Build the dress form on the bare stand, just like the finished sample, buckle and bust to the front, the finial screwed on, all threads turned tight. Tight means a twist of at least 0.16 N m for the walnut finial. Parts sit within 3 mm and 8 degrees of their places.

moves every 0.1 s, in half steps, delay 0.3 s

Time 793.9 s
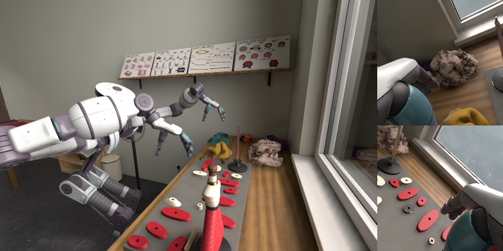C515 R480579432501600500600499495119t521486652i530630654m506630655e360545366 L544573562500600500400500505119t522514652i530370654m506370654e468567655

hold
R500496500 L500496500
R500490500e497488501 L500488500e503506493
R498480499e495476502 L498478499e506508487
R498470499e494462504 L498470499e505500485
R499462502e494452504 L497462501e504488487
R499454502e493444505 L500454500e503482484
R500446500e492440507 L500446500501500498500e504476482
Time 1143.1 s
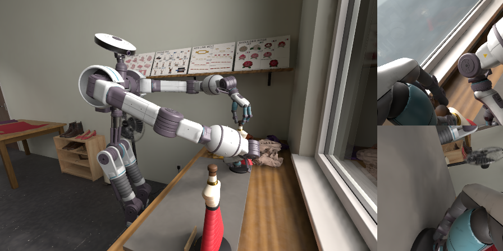C515 R567633496532574559412499548000t520549652i526565655m509555585e475547439 L577564502500600500437501578018t534461652i535419655m507427652e509515625

Lt493506501i499496500m501491502
Ri501500500 Lt496502500m500499501
hold
Lt499500500
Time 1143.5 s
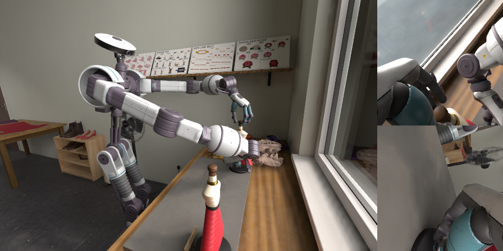C515 R567634496532574559412499548000t520549652i526564655m509555585e475547439 L576564502500600500437501578041t526472653i534411655m509411654e509515625

Lt499500500
hold
R501518503 L504502500
R501508503 L504492500
R500494500 L503478499e500480500
R489472495 L498460504
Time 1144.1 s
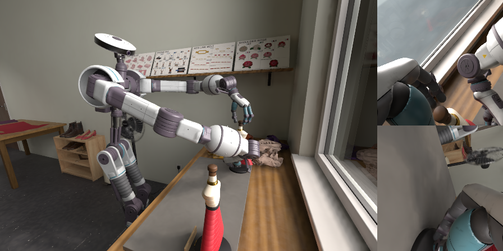C515 R567633496532574559412499548000t520549652i526565655m509555585e475547439 L576564502500600500437501578045t522475653i534409655m509410655e509515625

R475450488 L489446510
R449438478 L467444528
R424438473 L446452548
R408440470 L432464567e476480582
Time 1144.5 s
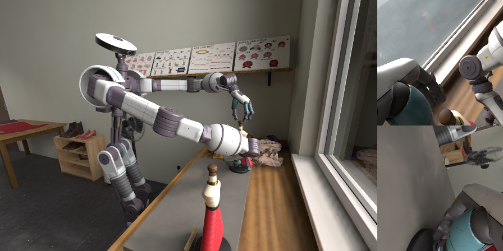C515 R566630496532574559412500548000t520549652i527565655m509555585e475545436 L577558502500600500437501578044t522475653i534409655m509410655e509512625

R406442473e427456401 L426472576e471482588
R414448477 L431482571e468488582
R426456483 L440488560
R443474489i500498500 L456492541
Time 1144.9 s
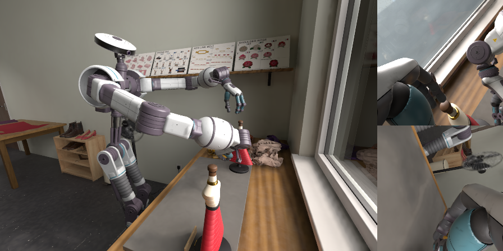C515 R551617490533575558413501549000t520549652i527565655m509555585e463537416 L565548512501600499437501578044t522475653i534409655m509410655e506507636

R461490494 L472500526
R481500498 L488502512
Rt501506499i501494498m500500498
Rt501503500i500498499
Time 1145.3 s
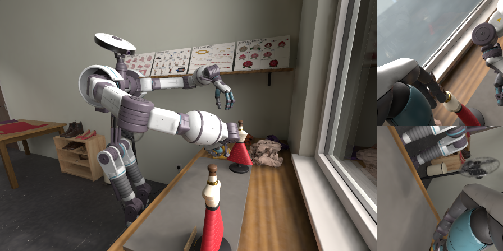C515 R537609487533574558413501549000t520549652i527566656m509555585e451530403 L554544523501600499437502578044t522475653i534409655m509410655e500505651

Rm500500499
Rm500500501
hold
R498502499t500502499 L497502501
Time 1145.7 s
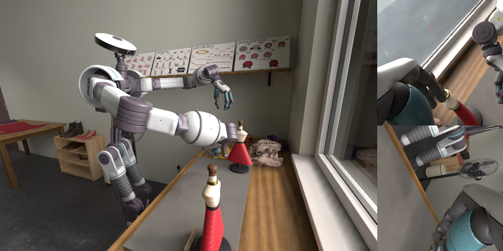C515 R536609487532574559412500548000t520550652i527565655m509555583e449529401 L553544524500600499437501578044t522475653i534409655m509410655e499505653

R498504499m500500501 L495502502
R498504499
hold
hold
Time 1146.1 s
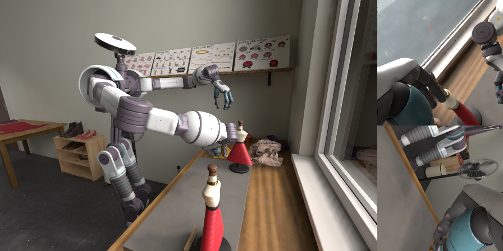C515 R536608487532574559412500548000t520550652i527566655m509555584e449529401 L553544524500600500437501578044t522475653i534409655m509410655e499505653

hold
hold
hold
hold
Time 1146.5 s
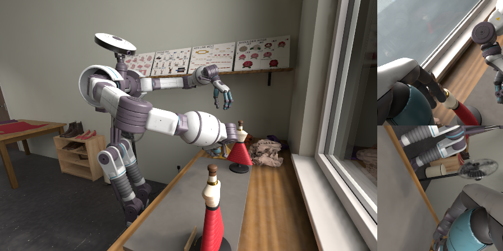C515 R536609487532574559412500548000t520550652i527566655m509555585e449530401 L553544525500600500437501578044t522475653i534409655m509410655e499505653

hold
hold
hold
Rt501501500
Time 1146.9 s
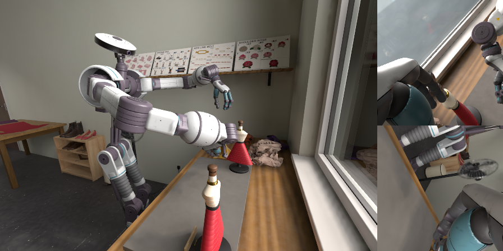C515 R536609487532574559412500548000t520550652i527566655m509555585e449530401 L553544525500600500437501578044t522475653i534409655m509410655e499505653

hold
hold
hold
hold
hold
Rt501502499
hold
hold
hold
hold
hold
hold
hold
hold
hold
hold
hold
hold
hold
hold
hold
hold
hold
Rt501502500
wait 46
Ri500498499
hold
hold
Ri500498500
hold
hold
hold
hold
hold
hold
hold
hold
hold
hold
hold
hold
hold
hold
hold
hold
hold
hold
Ri500497499
hold
hold
Ri500498499
hold
hold
hold
hold
hold
hold
hold
hold
hold
hold
hold
hold
hold
hold
hold
hold
hold
hold
hold
hold
hold
hold
hold
hold
hold
hold
hold
hold
hold
hold
hold
hold
hold
hold
hold
hold
hold
Rt501501499
hold
Ri501498500
hold
hold
Ri500498499
hold
Rt501502500
done
